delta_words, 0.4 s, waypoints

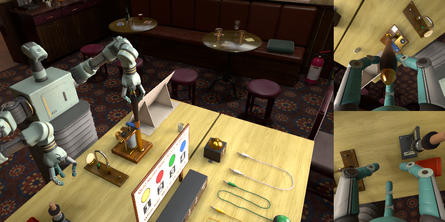R -477 875 718, 25 94 -22, -92 16 -35, 53, tips 0 -34 146, 30 17 147, -30 17 146. L -192 693 1057, 0 100 0, -72 0 -70, 35, tips 0 26 146, 19 -20 146, -21 -10 145. Base. Camera 1085, -2 59 81, 100 3 0

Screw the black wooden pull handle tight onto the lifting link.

R near 1 open 1t500500500i500500500m500500500 L right 1 near 3 cw 1 open 10t500505500i506498500m495496501 B500500500
